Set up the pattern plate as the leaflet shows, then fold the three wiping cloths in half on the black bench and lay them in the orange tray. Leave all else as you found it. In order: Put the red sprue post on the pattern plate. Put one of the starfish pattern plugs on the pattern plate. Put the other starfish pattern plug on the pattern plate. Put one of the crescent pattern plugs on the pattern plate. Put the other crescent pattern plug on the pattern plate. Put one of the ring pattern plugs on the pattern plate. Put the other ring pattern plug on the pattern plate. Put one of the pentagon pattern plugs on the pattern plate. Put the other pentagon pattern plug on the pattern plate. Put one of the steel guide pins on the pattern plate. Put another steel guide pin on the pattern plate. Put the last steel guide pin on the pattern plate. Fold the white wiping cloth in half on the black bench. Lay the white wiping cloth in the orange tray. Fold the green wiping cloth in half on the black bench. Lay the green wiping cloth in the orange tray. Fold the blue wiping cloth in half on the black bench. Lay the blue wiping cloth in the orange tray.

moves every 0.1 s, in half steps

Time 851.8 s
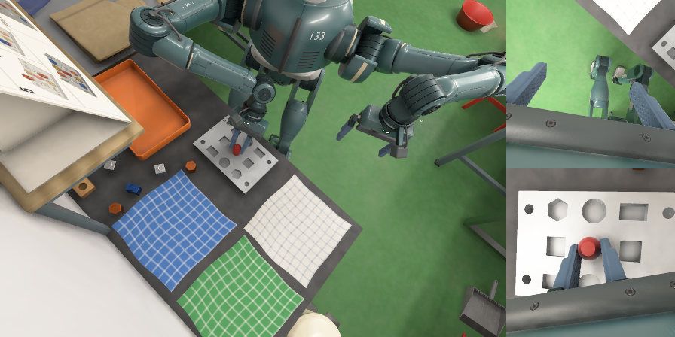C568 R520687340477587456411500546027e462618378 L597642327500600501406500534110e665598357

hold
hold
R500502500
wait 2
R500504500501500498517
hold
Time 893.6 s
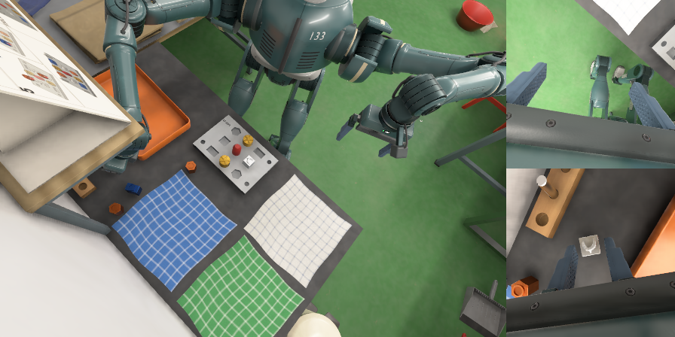C568 R429685322450586504508500600036e445621393 L597642327500600501406500534110e665598357

R498506499
R496512498500502500500
R496516500
R496520500
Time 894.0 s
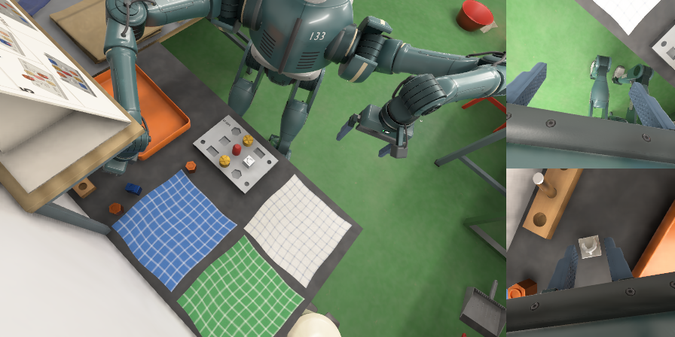C568 R428687322450586504508500600036e446622392 L597642327500600501406500534110e665598357

R496522500500502500500
R496522498
R496518498
R498514499
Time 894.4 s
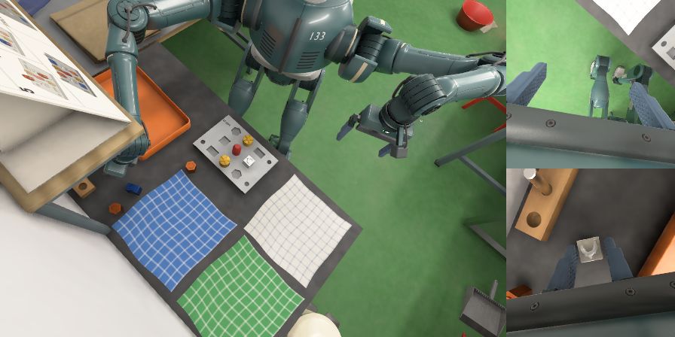C568 R427692322450586505509500600036e446625391 L597642327500600501406500534110e665598357

R498508499
hold
R500500500
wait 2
R500500500500502500464
hold
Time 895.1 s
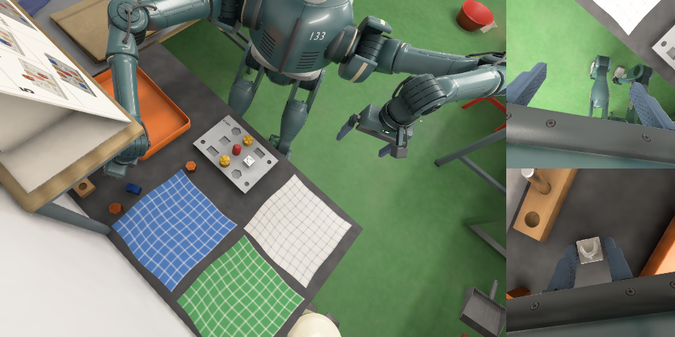C568 R427693322450586505510500600033e446625391 L597642327500600501406500534110e665598357

R500500500500500500500
hold
hold
hold
R500494500
